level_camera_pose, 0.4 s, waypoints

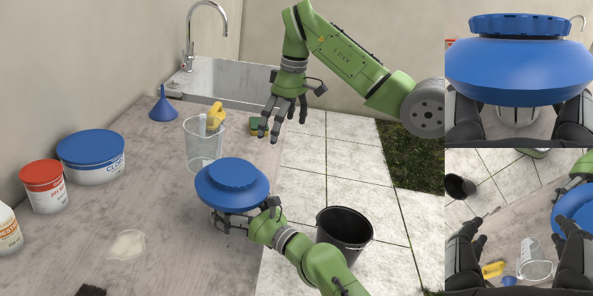R 176 403 745, 0 100 0, -64 0 -76, 122, tips 18 -69 147, 18 69 147, -18 69 147, -18 -69 146. L 57 541 610, -65 6 76, 76 0 65, 85, tips 18 50 146, 18 -51 147, -18 -51 147, -18 50 146. Camera 608, 3 54 84, 100 -6 0
R544601436500600500436500424122t500500500i500500500m500500500r500500500 L514635403435506576576500565085t500500500i500500500m500500500r500500500

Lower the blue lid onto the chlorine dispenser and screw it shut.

R544601436500600500435500424122r500499500 L514635402435506576576500565076i500501500m500501500r500499500
